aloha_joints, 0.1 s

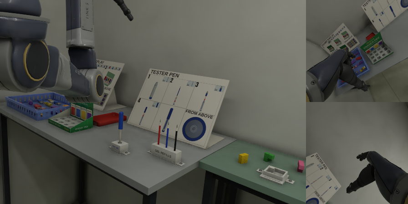R joints -31 77 -7 93 -27 -88 -12, 567 8 1367, 78 -16 -61, 62 37 69, 96, tips 15 -12 123, 24 105 124, 6 106 125, -10 40 66, -21 39 59. L joints 89 80 -48 99 83 -96 3, 400 457 1143, 0 0 -100, -100 0 0, 72, tips 15 12 123, 15 -106 124, 6 -43 75, -10 -40 66, -22 -40 60. Torso joints 589. Base. Camera -84 -656 1248, 75 63 -22, 66 -75 8
[1.561, 1.401, -0.830, 1.724, 1.445, -1.678, 0.046, 0.75, 0.015, 0.012, 0.123, 0.015, -0.106, 0.124, 0.006, -0.043, 0.075, -0.010, -0.040, 0.066, -0.022, -0.040, 0.060, -0.547, 1.346, -0.118, 1.628, -0.468, -1.539, -0.217, 1.00, 0.015, -0.012, 0.123, 0.024, 0.105, 0.124, 0.006, 0.106, 0.125, -0.010, 0.040, 0.066, -0.021, 0.039, 0.059, 0.589, 0.000, 0.000, 0.000]

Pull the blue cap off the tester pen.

[1.561, 1.403, -0.829, 1.724, 1.446, -1.679, 0.046, 0.74, 0.015, 0.012, 0.123, 0.016, -0.106, 0.124, 0.006, -0.043, 0.074, -0.011, -0.040, 0.067, -0.021, -0.040, 0.060, -0.385, 1.359, -0.294, 1.638, -0.202, -1.511, -0.135, 1.00, 0.015, -0.012, 0.123, 0.024, 0.106, 0.124, 0.005, 0.106, 0.125, -0.010, 0.040, 0.067, -0.021, 0.039, 0.059, 0.589, 0.000, 0.000, 0.000]
